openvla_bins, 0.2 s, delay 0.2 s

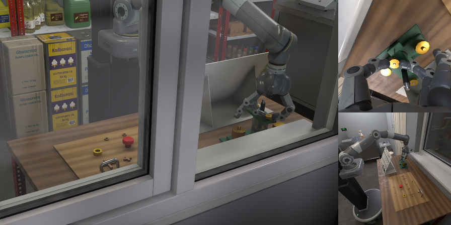R 349 18 1623, -5 90 43, -93 -21 32, 20, tips 0 -23 157, 30 104 171, 0 20 159, -30 106 172. Base. Camera 1641, 6 -90 -43

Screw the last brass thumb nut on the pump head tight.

128 128 129 129 114 121 40 128 125 129 128 128 128 128 133 129 128 127 129 128 128 128
